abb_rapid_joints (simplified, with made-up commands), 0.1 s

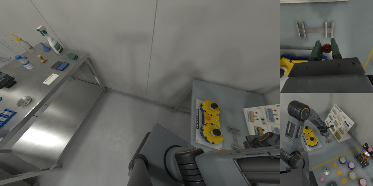R joints 45 26 122 -29 15 47, 356 -324 974, 14 -31 -94, -91 -42 0, 27. Torso joints 588. Base. Camera -3 204 1600, 43 28 -86, 55 -84 0
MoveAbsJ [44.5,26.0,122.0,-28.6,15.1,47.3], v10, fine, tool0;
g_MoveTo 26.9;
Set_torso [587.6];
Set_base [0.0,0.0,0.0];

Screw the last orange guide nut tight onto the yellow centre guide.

MoveAbsJ [35.3,24.7,123.2,-36.1,18.7,66.0], v400, fine, tool0;
g_MoveTo 13.9;
